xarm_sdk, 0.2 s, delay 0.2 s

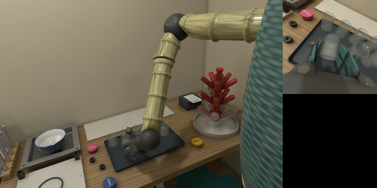R 675 33 63, 75 -9 -66, -13 -99 -1, 50. Camera 72 430 673, 70 -58 -42, -67 -74 -9
arm.set_servo_cartesian([675.1, 32.7, 62.6, -179.6, -49.0, -7.7])
arm.set_gripper_position(383)

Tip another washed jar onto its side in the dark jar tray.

arm.set_servo_cartesian([674.9, 32.2, 36.5, -180.1, -50.0, -7.5])
arm.set_gripper_position(312)
